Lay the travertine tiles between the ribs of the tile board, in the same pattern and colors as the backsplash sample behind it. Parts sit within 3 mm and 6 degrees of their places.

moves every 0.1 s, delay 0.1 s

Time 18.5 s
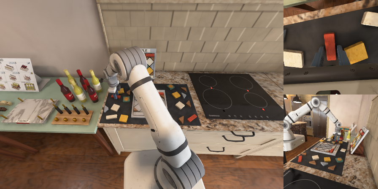C548 R448670397500600500513500599024e489554336

hold
hold
hold
R500488500
R503476500
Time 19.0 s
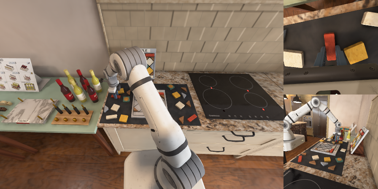C548 R448670397500600500513500599022e489553336

R514471501500499500500
R528476503
R542486505500498500500
R551495506500497500500
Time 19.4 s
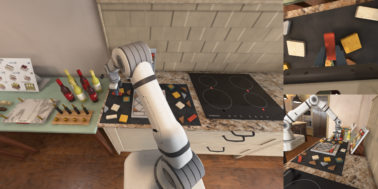C548 R456660398500600500512500599022e496546333

R556499506500497500500
R556500507500497500500
R556500507500497499500
R553500507500497499500
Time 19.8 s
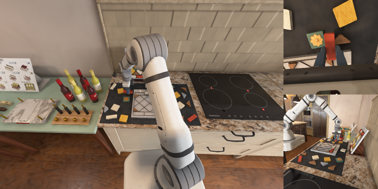C548 R479659401499600500507500600022e508542334

R544502505500497500500
R532504503500498500500
R517503502
R506501500
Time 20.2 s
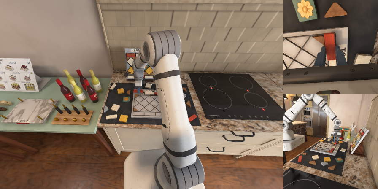C548 R495660403499600500504500600022e515541335

hold
hold
R499505500
R500510500
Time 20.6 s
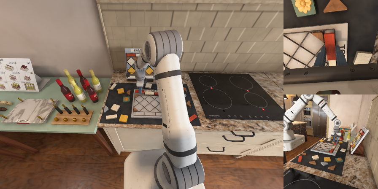C548 R496661403499600500504500600022e515541335

R500513499
R500513499
R500509500
R500505500500500500510
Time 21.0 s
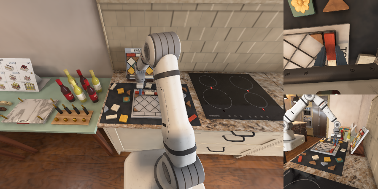C548 R496666402500600500504500600022e514543338

R500502500500500500506
hold
hold
hold
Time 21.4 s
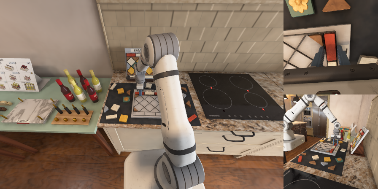C548 R496667402500600500504500600028e514544338

hold
R500490500
R499481498500499500503
R491481490
